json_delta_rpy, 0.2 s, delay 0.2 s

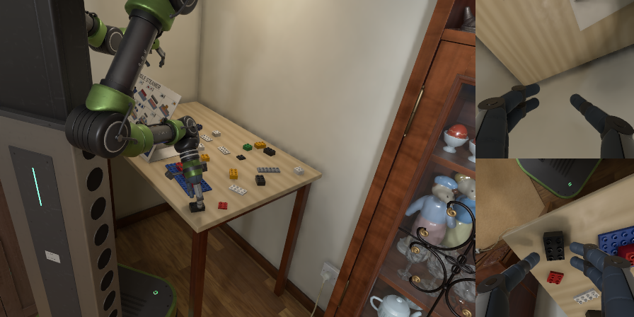R 130 -307 44, 11 -14 -98, 79 61 0, 43, tips 0 -30 146, 12 30 147, -12 30 146. L 782 206 280, 37 1 -93, -35 93 -13, 44, tips 0 31 145, 12 -30 147, -12 -30 147. Base. Camera -706 -623 698, 85 20 -48, 28 -95 11

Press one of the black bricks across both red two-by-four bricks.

{"right": {"position": {"x": 0.0, "y": 0.8, "z": -4.2}, "grip": 0.25, "thumb": {"thumb_x": 0.0, "thumb_y": 9.2, "thumb_z": -2.3}, "index": {"index_x": 0.0, "index_y": -7.5, "index_z": -1.6}, "middle": {"middle_x": 0.0, "middle_y": -6.7, "middle_z": -1.0}}}
